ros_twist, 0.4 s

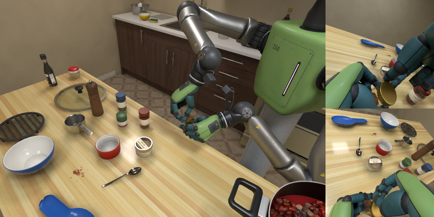R 482 33 138, -18 19 -97, 94 -24 -22, 0, tips 26 51 118, 24 57 125, 6 59 124, -10 42 56, -22 41 51. L 489 37 95, 59 -63 -50, -73 -68 0, 19, tips 10 -12 123, 18 -47 124, 6 -45 61, -10 -43 56, -22 -42 51. Camera 694 518 581, -20 -76 -61, -97 23 2

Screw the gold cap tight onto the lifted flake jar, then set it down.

right_twist: {linear: {x: 0.011, y: 0.002, z: 0.003}, angular: {x: 0.01, y: -0.02, z: -0.01}}
right_gripper: {position: 0.000}
right_thumb: {thumb_x: -0.001, thumb_y: 0.006, thumb_z: -0.003}
right_index: {index_x: -0.002, index_y: -0.004, index_z: 0.000}
right_middle: {middle_x: 0.000, middle_y: -0.007, middle_z: -0.001}
right_ring: {ring_x: 0.000, ring_y: 0.000, ring_z: 0.000}
right_little: {little_x: 0.000, little_y: 0.000, little_z: 0.000}
left_twist: {linear: {x: 0.000, y: 0.000, z: 0.000}, angular: {x: 0.00, y: 0.00, z: 0.00}}
left_gripper: {position: 0.005}
left_thumb: {thumb_x: 0.004, thumb_y: -0.002, thumb_z: 0.000}
left_index: {index_x: 0.000, index_y: 0.000, index_z: 0.000}
left_middle: {middle_x: 0.000, middle_y: 0.000, middle_z: 0.000}
left_ring: {ring_x: 0.000, ring_y: 0.000, ring_z: 0.000}
left_little: {little_x: 0.000, little_y: 0.000, little_z: 0.000}
